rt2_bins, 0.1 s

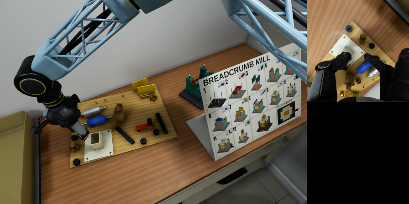R 691 445 107, 3 2 -100, 89 46 4, 37, tips 0 -32 176, 30 122 159, 0 29 178, -30 124 157. Base. Camera 220 311 653, 62 -25 -74, -45 -89 -8

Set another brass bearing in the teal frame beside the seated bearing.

0 128 137 121 129 127 121 193 128 128 128 128 128 128 128 128 128 128 128 128 128 128 128
